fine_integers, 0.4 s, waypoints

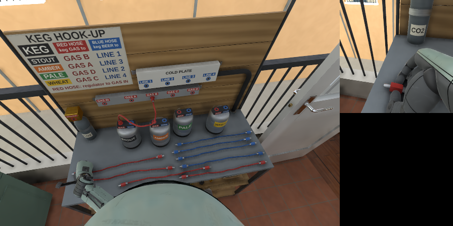R 467 497 -2, 2 55 -83, 100 -4 0, 5, tips 23 38 128, 24 72 130, 8 52 77, -14 50 70. Base. Camera 106 -7 953, 63 -5 -78, -9 -100 0
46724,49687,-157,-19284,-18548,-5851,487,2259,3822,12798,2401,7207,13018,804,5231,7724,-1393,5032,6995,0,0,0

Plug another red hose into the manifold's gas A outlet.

47119,48473,6300,-19740,-18609,-5856,0,2346,4933,12296,2607,6001,12489,804,5431,7624,-1392,5095,6874,-6,0,1
